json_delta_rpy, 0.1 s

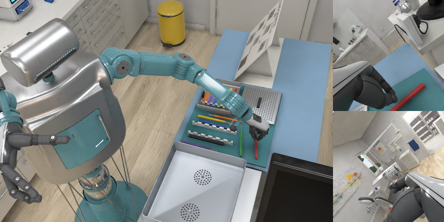R 509 -152 706, 83 55 -10, 54 -84 -11, 96, tips 15 -12 123, 21 106 124, 4 106 125. L 463 589 68, 1 1 -100, -73 -69 -1, 0, tips 15 -40 124, 17 -51 125, 6 -44 73. Base. Camera 947 -158 1233, -55 36 -75, 63 77 -9

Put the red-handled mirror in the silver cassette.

{"left": {"position": {"x": 0.0, "y": 0.0, "z": -0.9}, "middle": {"middle_x": 0.0, "middle_y": -0.1, "middle_z": -1.4}}}
